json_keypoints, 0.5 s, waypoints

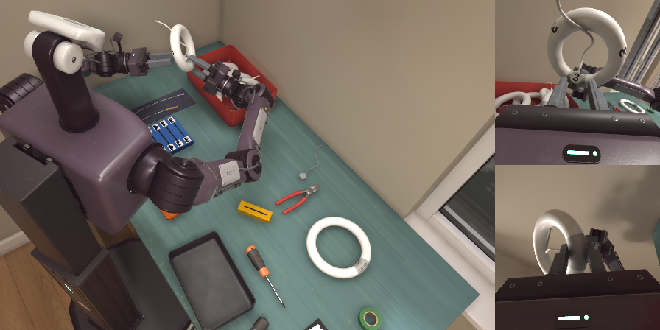R 567 87 253, -11 95 30, -13 29 -95, 30. L 526 151 265, 57 -81 13, -81 -54 23, 34. Base. Camera -274 -534 1134, 54 23 -81, 50 -86 8
{"right": {"points": [580.4, -26.7, 216.7, 569.9, 79.6, 276.8, 563.4, 94.0, 229.7]}, "left": {"points": [457.3, 248.3, 250.0, 504.4, 136.7, 271.3, 547.9, 165.7, 259.2]}, "base": [0.0, 0.0, 0.000]}

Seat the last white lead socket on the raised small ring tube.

{"right": {"points": [602.5, -56.3, 259.9, 592.0, 63.0, 272.6, 593.8, 63.6, 252.7]}, "left": {"points": [444.9, 256.8, 256.1, 498.1, 146.3, 265.3, 539.6, 178.3, 253.7]}}
